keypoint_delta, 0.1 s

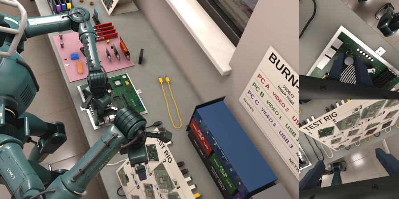R 54 808 382, 17 98 4, 22 0 -98, 110. L -108 1104 745, 0 100 0, -76 0 65, 25. Base. Camera 1170, 9 80 59, 99 -11 0

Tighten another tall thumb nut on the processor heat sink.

R500499500 L500500500490500478510500522 B500500500
